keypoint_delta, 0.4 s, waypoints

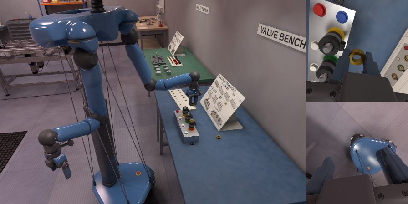R -486 806 685, 0 100 0, -86 0 50, 94. L 273 805 1292, 1 100 0, 97 -1 24, 29. Base. Camera 959, -2 52 86, 100 3 0

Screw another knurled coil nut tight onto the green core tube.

R500500500 L468487432467500503532499498 B500500500
